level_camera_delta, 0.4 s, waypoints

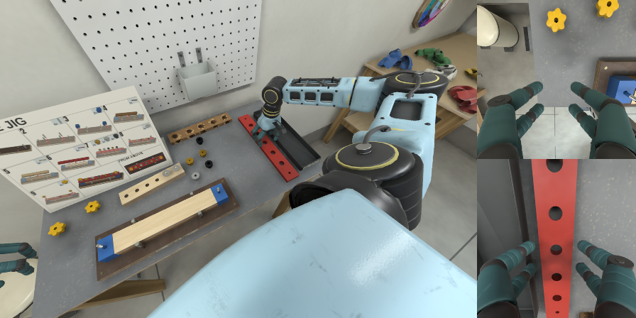R 115 533 473, 0 100 0, -88 0 -47, 58, tips 19 -37 131, 19 37 131, -19 37 131, -19 -37 131. L -507 454 13, 0 100 0, 89 0 46, 38, tips 19 27 131, 19 -27 131, -19 -27 131, -19 27 131. Base. Camera 577, 0 82 57, 100 0 0

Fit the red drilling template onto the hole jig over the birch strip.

R501527501500500500501t500500500i500499500m500499500r500500500 L500500500500500500499t500500500i500500500m500500500r500500500 B500500500
